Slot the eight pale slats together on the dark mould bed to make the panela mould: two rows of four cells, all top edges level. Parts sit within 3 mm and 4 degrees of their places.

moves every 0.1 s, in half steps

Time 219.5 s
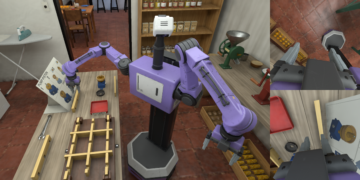C538 R382697493500600500401500489035e436636555 L581653336500600500423500564094e555576412

R449526616e536488525
R455542601e523492515
R470552570
R483552539
R494538515
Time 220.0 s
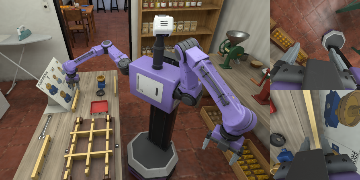C538 R375705509500600500401500489035e441635558 L581653336500600500423500564094e555576412

hold
hold
hold
hold
R501516498500498500500
R501532498
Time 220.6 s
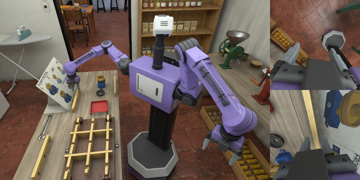C538 R375708510500600500401500489035e441635558 L581653336500600500423500564094e555576412

R501550498
R501554498
R501552498
R500542500
R502526501
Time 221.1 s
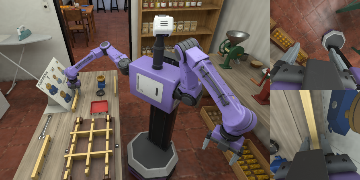C538 R375719509500600500401500489035e439637557 L581653336500600500423500564094e555576412

hold
hold
R500500500500500500464
hold
hold
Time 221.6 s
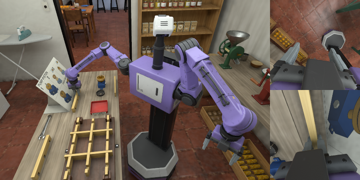C538 R375720509500600500401500488017e439637556 L581653336500600500423500564094e555576412

hold
R500496500
R500478500
R500454500
R500422500
R501400498
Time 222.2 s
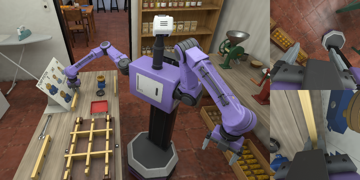C538 R375714509500600500401500488017e440636557 L581653336500600500423500564094e555576412

R500396500
R500410500
R500442500
hold
hold
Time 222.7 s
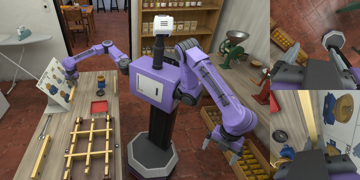C538 R375698509500600500401500488017e442634559 L581653336500600500423500564094e555576412

hold
R511496476500488500500
R524492449500474500500
R539488414500456500500
R548486394498444499500
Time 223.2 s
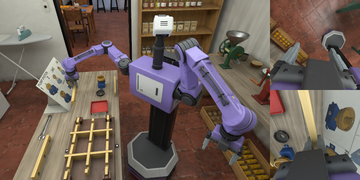C538 R378697503500600501403500476017e441635558 L581653336500600500423500564094e555576412

R554488379498436499500
R557490374498434499500
R559492370498432499500
R558494367498432499500
R560498368500432500500
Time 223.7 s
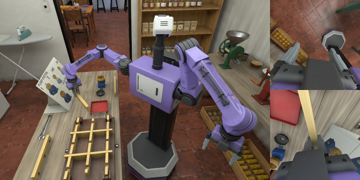C538 R388695479500600500422500437017e430640549 L581653336500600500423500564094e555576412

R558500367500432500500
R559500370498432499500
R559502370498432499500e442538403
R559504370498432499500e446546392
R559508370497434501500e452546384
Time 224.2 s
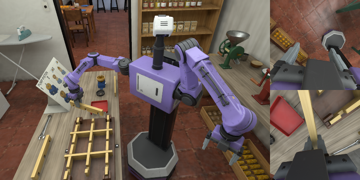C538 R401695448500600501467501405017e416648530 L581653336500600500423500564094e555576412

R556510375498436499500
R552512382497440501500
R544510405498452499500
R534508427497466501500
R519504458
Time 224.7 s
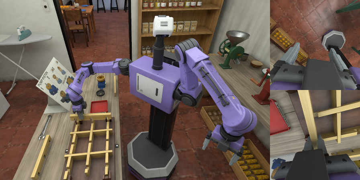C538 R412697424500600500507500400017e410655508 L581654336500600500423500564094e555576412

R508502482
R502500497500498500500
hold
hold
R501520503e503518502
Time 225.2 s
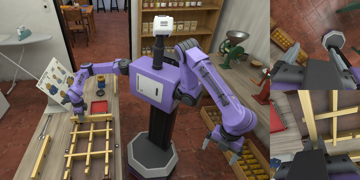C538 R413698422499600500511500401017e409655505 L581653336500600500423500564094e555576412

R500540504501500498500e504522505
R500552504
R498544503
R499536502
R500534500
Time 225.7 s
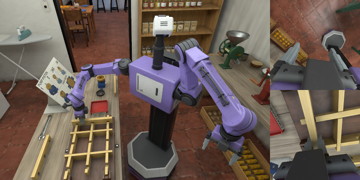C538 R413706423500600500511500401017e410659506 L581653336500600500423500564094e555576412

R502536501
R500536500
R500526500
R500512500
hold
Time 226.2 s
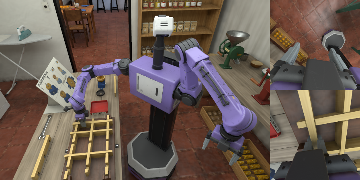C538 R413712423500600500511500401018e411661506 L581653336500600500423500564094e555576412

hold
hold
R500502500500500500519
hold
R500502500
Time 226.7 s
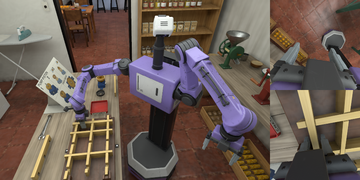C538 R413713423500600500511500401036e411661506 L581653336500600500423500564094e555576412

hold
R502488501
R500466500e498492499
R500438504500506500500e497482498
R498416508500518500500
R497414530500536500500
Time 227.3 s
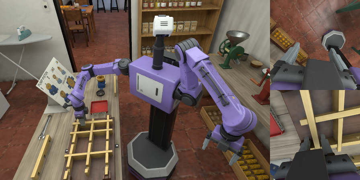C538 R413707423500600500509500400036e410659507 L581653336500600500423500564094e555576412

R494424561500550500500
R491450594502562501494
R489476615502566501500
R488496624503568499500
R487506626501568498500
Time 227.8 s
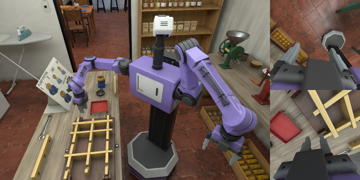C538 R411694441499600500466499406030e414649525 L581653336500600500423500564094e555576412

R489510627501568498500
R488512628501568498500
R487510626501566498500
R487510621501564498500e586454592
R490510604503554499500
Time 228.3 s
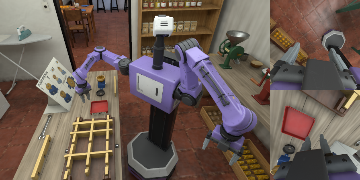C538 R408696465500600500429500430030e429641549 L581653336500600500423500564094e555576412

R493508583503540499500
R495504554502524501500
R498502529500512500500
hold
hold
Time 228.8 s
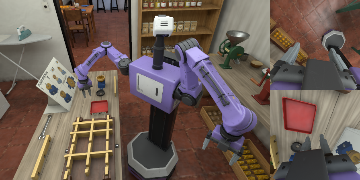C538 R407697479500600500414500449030e439636557 L581653336500600500423500564094e555576412

R500500500
hold
B498500496
B491500485
B482500469
R502498505 L502498505 B472501452
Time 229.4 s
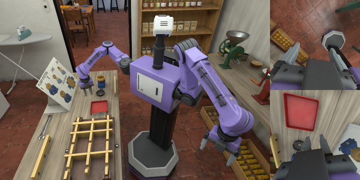C538 R409698486500600501412501452030e444636563 L578654336500600501426500567094e555576414

R504498509 L501496507 B465502438
R502498508 B460503429
B457503426
B457503427
B459503432
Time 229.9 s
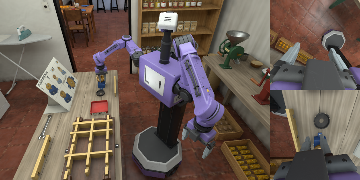C538 R432697532500600500403500474030e484636597 L558653346500600500444500583094e554576426

B465502440
B471501452
B480501467
R497502494 L498502495 B490500483
hold
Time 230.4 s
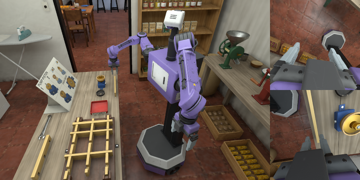C538 R452697557500600500401500490030e513636613 L549653354500600500458500591094e556576434

R495502493 L498502495
hold
R500498500
hold
hold
